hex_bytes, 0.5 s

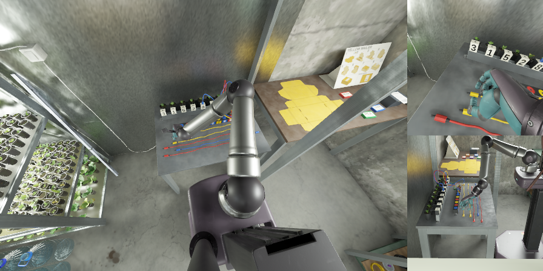R -204 806 501, -39 92 -4, -12 0 99, 12, tips 17 28 106, 17 66 108, 7 43 74, -10 40 66, -21 39 60. Base. Head -12 58. Camera 855, 0 85 53, 100 0 0

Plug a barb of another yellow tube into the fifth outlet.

7E5800846800800800E0D800800800800800800800800800800800800800800800800800800800800
